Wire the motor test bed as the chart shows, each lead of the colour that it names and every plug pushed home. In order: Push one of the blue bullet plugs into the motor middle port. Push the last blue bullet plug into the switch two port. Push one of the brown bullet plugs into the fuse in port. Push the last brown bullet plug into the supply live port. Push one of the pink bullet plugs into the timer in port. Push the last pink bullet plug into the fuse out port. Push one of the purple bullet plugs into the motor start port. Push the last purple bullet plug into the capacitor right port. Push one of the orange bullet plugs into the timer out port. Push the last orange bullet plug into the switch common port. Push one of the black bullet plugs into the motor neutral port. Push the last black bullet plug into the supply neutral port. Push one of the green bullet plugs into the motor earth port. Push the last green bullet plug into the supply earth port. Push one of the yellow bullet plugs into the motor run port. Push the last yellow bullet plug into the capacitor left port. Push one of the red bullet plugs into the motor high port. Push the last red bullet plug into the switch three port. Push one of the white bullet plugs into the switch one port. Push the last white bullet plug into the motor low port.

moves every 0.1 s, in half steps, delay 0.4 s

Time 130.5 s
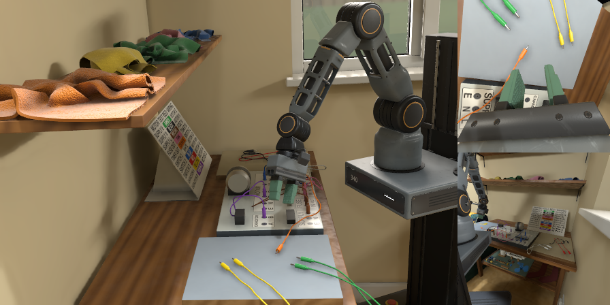C517 R526628550475584452414458470033e587521597

R498516486475524483500
R498518486475524483500
R497520487475524483500
R498524490475522483500
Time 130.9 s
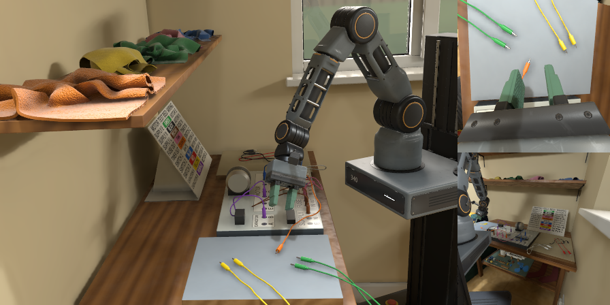C517 R526630546476577441406466493033e583523596

R500526491474522485500
R501528494476524486500
R499532497476526486500
R498542504479524488500
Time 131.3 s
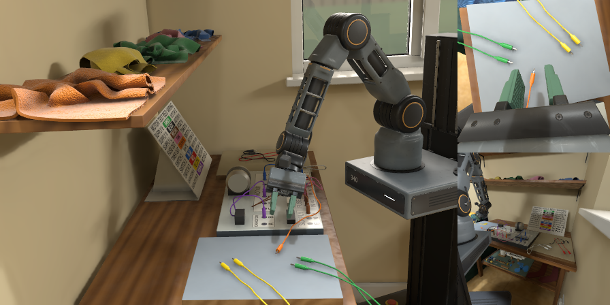C517 R525634543474569432403478514033e578527594

R498550508485518490500
R499544506491510496500
R502534505496504498500
R503520504
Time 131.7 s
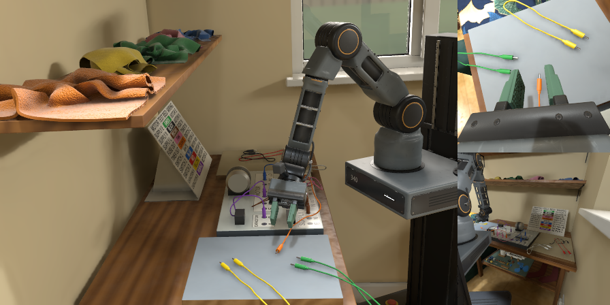C517 R525640542469558425406493533033e572533592

hold
R500500500
hold
R498500499500500500483
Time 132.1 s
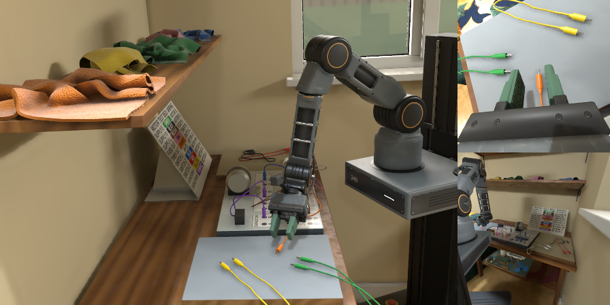C517 R525649543465554424409500542033e565541590

R494510499502502501500
R489520499502504501500
R491522500
R497520501
R500514500
